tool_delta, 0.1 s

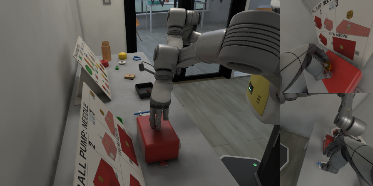R 153 342 826, 0 100 0, -17 0 -98, 30, tips 15 27 134, 26 73 135, 7 74 136, -11 44 71. L 48 432 573, 0 100 0, 17 0 99, 35, tips 14 -25 135, 26 -76 136, 7 -76 136, -11 -44 72. Base. Camera 546, -1 48 88, 100 3 0

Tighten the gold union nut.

R500500500500500500501t500500500i500500500m500500500r500500500 L500500501500500502476t502490500i500509500m500508500r500500500 B500500500
